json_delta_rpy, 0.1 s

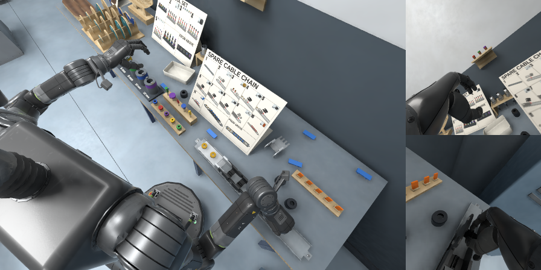R 236 -502 57, 8 -5 -100, -32 -95 2, 9, tips 18 30 124, 18 63 125, 7 45 63, -10 43 56, -22 42 50. L 469 200 330, 68 -19 -71, -68 18 -71, 41, tips 15 -19 124, 24 -75 125, 6 -74 125, -10 -40 66, -22 -39 59. Base. Camera 73 -308 817, 39 25 -88, 49 -87 -3

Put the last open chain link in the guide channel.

{"right": {"position": {"x": 0.7, "y": -0.2, "z": -3.1}, "rotation": {"roll": -0.2, "pitch": 0.4, "yaw": -0.3}, "grip": 0.00}, "left": {"position": {"x": 0.4, "y": -0.2, "z": -0.1}, "grip": 0.43}}
